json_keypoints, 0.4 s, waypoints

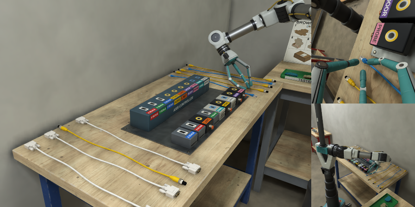R 299 -402 44, -57 47 -68, 52 -43 -73, 22, tips 0 -17 200, 15 9 199, -15 8 199. Base. Camera 534 947 532, 15 -90 -41, -99 -17 0
{"arm": {"points": [367.5, -457.5, 125.4, 288.5, -392.6, 59.2, 310.5, -410.7, 28.5], "thumb": [0.0, -17.3, 199.5], "index": [15.0, 9.1, 199.4], "middle": [-15.0, 8.5, 199.2]}, "base": [0.0, 0.0, 0.000]}

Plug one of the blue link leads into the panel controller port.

{"arm": {"points": [342.9, -447.4, 91.6, 264.8, -373.7, 34.1, 283.9, -391.5, 0.8], "thumb": [0.0, -16.9, 199.6], "index": [15.2, 9.0, 199.3], "middle": [-15.2, 8.7, 199.3]}, "base": [0.0, 0.1, 0.000]}
